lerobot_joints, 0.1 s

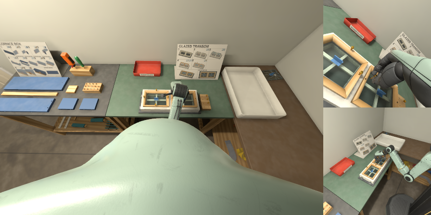R joints 15 6 123 6 -89 -15, 575 -97 129, 6 -9 -99, 100 0 6, 1, tips 19 46 149, 31 68 150, 7 65 150, -13 50 71. Torso joints 693. Base. Head 0 62. Camera 95 0 814, 47 0 -88, 0 -100 0
{"j1.pos": 15.2, "j2.pos": 6.4, "j3.pos": 122.6, "j4.pos": 6.1, "j5.pos": -88.9, "j6.pos": -14.8, "grip.pos": 1, "thumb_x.pos": 19.2, "thumb_y.pos": 46.2, "thumb_z.pos": 149.0, "index_x.pos": 31.1, "index_y.pos": 67.6, "index_z.pos": 150.3, "middle_x.pos": 7.4, "middle_y.pos": 65.1, "middle_z.pos": 149.5, "ring_x.pos": -13.3, "ring_y.pos": 50.3, "ring_z.pos": 70.8, "t1.pos": 692.5, "forward.pos": 0.0, "left.pos": 0.0, "turn_left.pos": 0.0, "pan.pos": 0.0, "tilt.pos": 61.9}

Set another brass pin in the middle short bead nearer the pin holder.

{"j1.pos": 13.6, "j2.pos": 6.5, "j3.pos": 122.6, "j4.pos": 4.1, "j5.pos": -89.7, "j6.pos": -13.6, "grip.pos": 0, "thumb_x.pos": 20.4, "thumb_y.pos": 50.3, "thumb_z.pos": 147.9, "index_x.pos": 29.9, "index_y.pos": 62.8, "index_z.pos": 148.3, "middle_x.pos": 7.3, "middle_y.pos": 64.7, "middle_z.pos": 149.2, "ring_x.pos": -13.3, "ring_y.pos": 50.5, "ring_z.pos": 71.9, "t1.pos": 692.5, "forward.pos": 0.0, "left.pos": 0.0, "turn_left.pos": 0.0, "pan.pos": 0.0, "tilt.pos": 61.9}
